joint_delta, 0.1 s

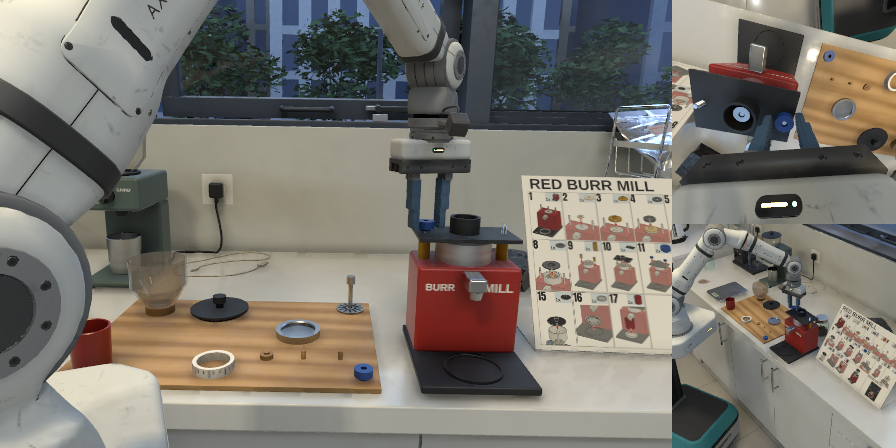R joints -31 33 86 0 61 127, 568 305 1010, 0 0 -100, -99 11 0, 32. Torso joints 496. Base. Camera 154 -308 1158, 39 90 -21, 92 -39 2

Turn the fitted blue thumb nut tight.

R500501499501501224500 B500500500
